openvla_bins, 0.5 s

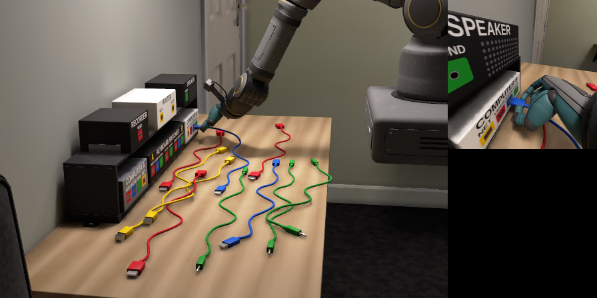R -55 -49 1534, -68 66 34, 18 -30 94, 5, tips 15 26 90, 15 50 91, 5 38 52. Base. Camera 1165, -1 -96 -28

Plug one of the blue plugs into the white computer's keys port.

126 127 128 128 128 128 0 128 128 128 128 128 128 128 128 128 128 128 128
